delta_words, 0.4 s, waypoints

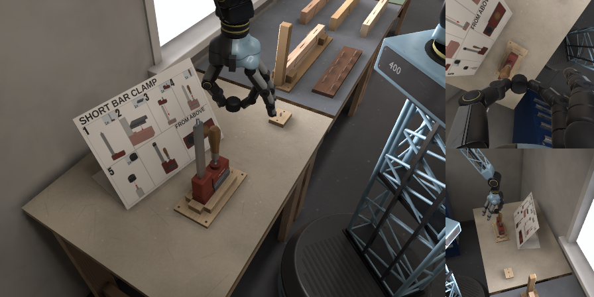R 25 509 680, 0 100 0, 99 0 -10, 32, tips 0 -29 175, 30 95 176, 0 26 178, -30 95 176. Camera 837, 0 71 71, 100 0 0

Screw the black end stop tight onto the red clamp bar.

R left 72 up 44 near 59 ccw 4 close 15t500514495i500500500m500479493r500500500
